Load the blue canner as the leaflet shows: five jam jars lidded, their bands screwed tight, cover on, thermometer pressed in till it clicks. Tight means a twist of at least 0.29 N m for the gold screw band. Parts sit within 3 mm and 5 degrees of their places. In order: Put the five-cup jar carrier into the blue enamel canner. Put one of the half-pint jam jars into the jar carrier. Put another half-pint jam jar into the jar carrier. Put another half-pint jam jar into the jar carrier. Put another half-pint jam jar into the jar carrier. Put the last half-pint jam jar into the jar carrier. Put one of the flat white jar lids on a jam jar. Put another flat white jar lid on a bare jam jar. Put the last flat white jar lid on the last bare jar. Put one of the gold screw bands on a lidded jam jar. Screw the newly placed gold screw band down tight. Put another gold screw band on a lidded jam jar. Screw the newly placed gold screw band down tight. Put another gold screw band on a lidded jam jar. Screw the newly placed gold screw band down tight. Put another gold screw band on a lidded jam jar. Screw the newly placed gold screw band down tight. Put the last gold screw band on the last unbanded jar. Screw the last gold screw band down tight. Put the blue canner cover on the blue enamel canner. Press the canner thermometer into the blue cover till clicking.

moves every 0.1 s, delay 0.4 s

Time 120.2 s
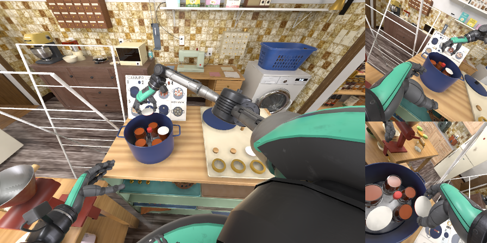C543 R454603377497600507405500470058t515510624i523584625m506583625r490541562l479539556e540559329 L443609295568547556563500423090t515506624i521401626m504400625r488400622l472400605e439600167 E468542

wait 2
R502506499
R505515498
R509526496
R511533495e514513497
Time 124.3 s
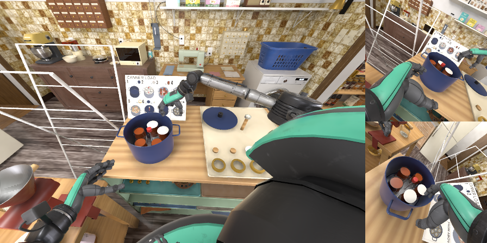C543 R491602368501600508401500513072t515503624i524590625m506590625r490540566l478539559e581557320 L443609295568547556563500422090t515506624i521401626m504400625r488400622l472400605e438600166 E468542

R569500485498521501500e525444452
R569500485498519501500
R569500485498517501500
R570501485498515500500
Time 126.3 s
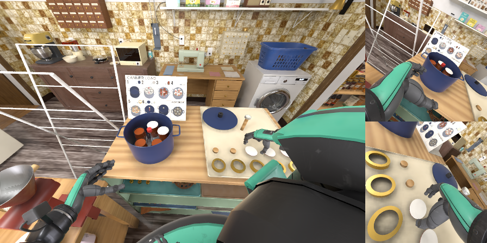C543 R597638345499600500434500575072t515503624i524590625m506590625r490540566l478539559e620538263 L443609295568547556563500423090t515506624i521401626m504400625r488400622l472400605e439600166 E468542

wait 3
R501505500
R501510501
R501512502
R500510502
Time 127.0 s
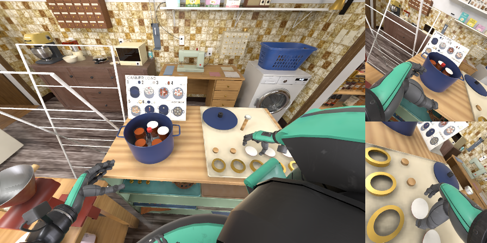C543 R597641345500600500434500575072t515503624i524590625m506590625r490540566l478539559e620540265 L443609295568547556563500423090t515506624i521401626m504400625r488400622l472400605e439600167 E468542

R500506500
hold
hold
Rt500503500i500497500m500497500
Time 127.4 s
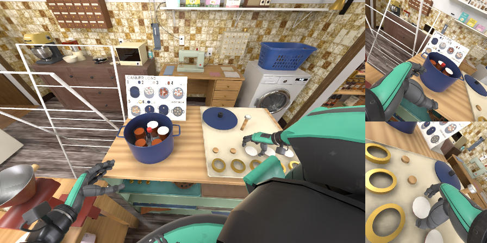C543 R598645345500600500434500575072t515503624i524590625m506590625r490540566l478539559e620542266 L443609295568547556563500423090t515506624i521401626m504400625r488400622l472400605e439600167 E468542

Rt500506500i500495500m500495500
Ri500495500
Rt500505500i500495500m500495500
Rt500501500i500499500m500499500
Rt500504500i500498500m500498500r500500499l501500499
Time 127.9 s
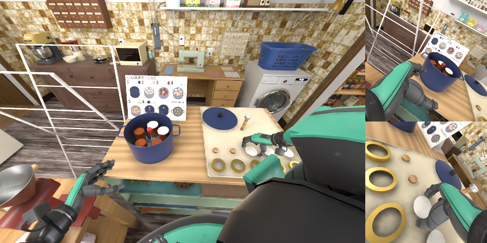C543 R598646345500600500434500575071t515503624i524590625m506589625r490540566l478539559e619543266 L443609295568547556563500423090t515506624i521401626m504400625r488400622l472400605e439600167 E468542

Rr500500498l501500498
Rt500504500i500498500r500500497
Ri500497500m500498500l500500498
Rr500501498
hold
R500499500t500504500l500500499
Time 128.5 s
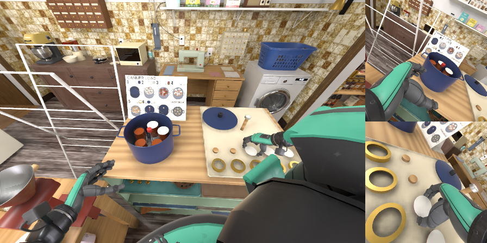C543 R598646345500600500434500575059t515510624i524585625m506583625r490540564l479539558e619543266 L443609295568547556563500423090t515506624i521401626m504400625r488400622l472400605e439600167 E468542

R500491500
R500481500
R500468499
R500457499
R499444500
R496437503
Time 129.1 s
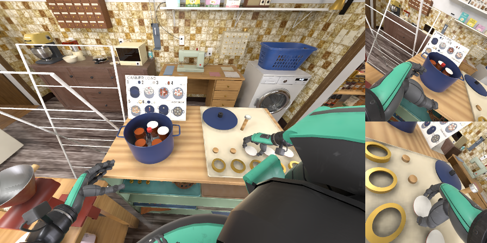C543 R598645345500600500434500575058t515510624i524584625m506583625r490541562l478539556e619543266 L443609295568547556563500423090t515506624i521401626m504400625r488400622l472400605e439600166 E468542

R486438512499502500500
R474445522499505500500
R461459534499507500500
R454473541500508500500
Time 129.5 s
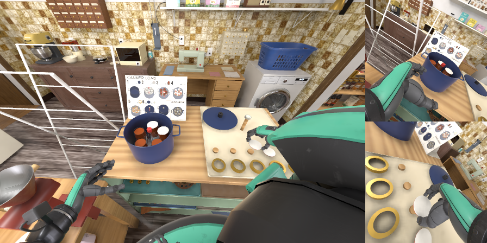C543 R598632345500600501434500575058t515510624i524584625m506583625r490541562l478539556e620533260 L443609295568547556563500423090t515506624i521401626m504400625r488400622l472400605e439600166 E468542

R448486545500508501500
R446492545501509501500
R443496542501509501500t502504500r500500499
R441498536501510500500
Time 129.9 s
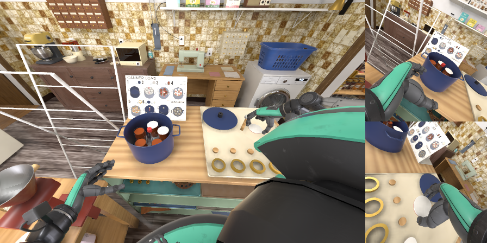C543 R588606353501600500438500579058t515510624i524584625m506583625r490541562l478539556e618522262 L443609295568547556563500423090t515506624i521401626m504400625r488400622l472400605e439600167 E468542

R438500529501511500500
R435499522501512500500
R432499515501512500500
R431499509501512500500t499504500
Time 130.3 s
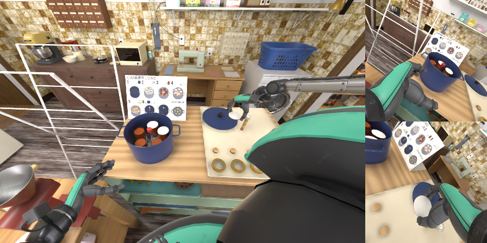C543 R570602369500600500447500585058t515510624i524584625m506583625r490541562l478539556e614520282 L443609295568547556563500423090t515506624i521401626m504400625r488400622l472400605e439600166 E468542

R430499503501513500500
R430499499501513500500
R430499495501512500500
R430500492501512500500
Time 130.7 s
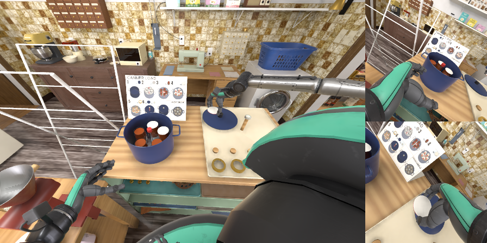C543 R540603380500600499461501592058t516510624i524584625m506583625r490541561l478539556e608534299 L443609295568547556563500423090t515506624i521401626m504400625r488400622l472400605e439600166 E468542

R430500489501512500500
R430500486501511500500
R431500485500511499500e432519519
R432500483500511499500e430512514
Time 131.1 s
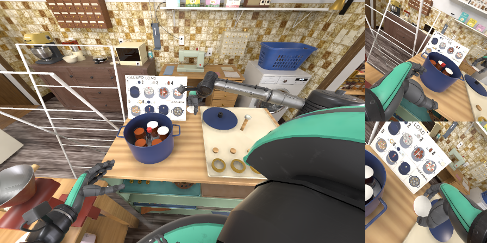C543 R516603381500600499476501597058t515510624i524584625m506583625r490541561l478539556e592553314 L443609295568547556563500423090t515506624i521401626m504400625r488400622l472400605e439600166 E468542

R432500482500511500500e429508508
R434500481501511500500e429505501
R440500482501510500500e434501496
R448500484500509500500e443497493
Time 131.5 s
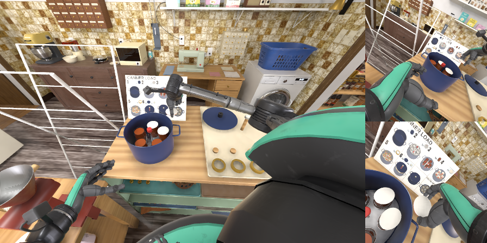C543 R484603375500600500494500600058t515510624i524584625m506583625r490541561l478539556e566565324 L443609295568547556563500423090t515506624i521401626m504400625r488400622l472400605e439600166 E468542

R462500489500506500500
R476500493500504500500
R489499497
hold
